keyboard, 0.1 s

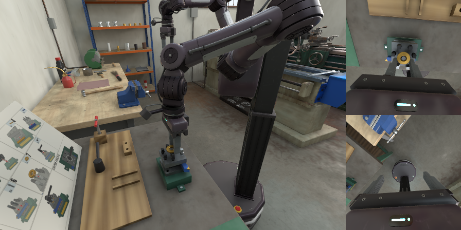R -30 123 1052, 0 100 0, 34 0 94, 110. L -6 359 451, 0 100 0, -34 0 94, 34. Base. Camera 481, -2 47 88, 100 3 0

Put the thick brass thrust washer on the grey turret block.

L> f3 x34
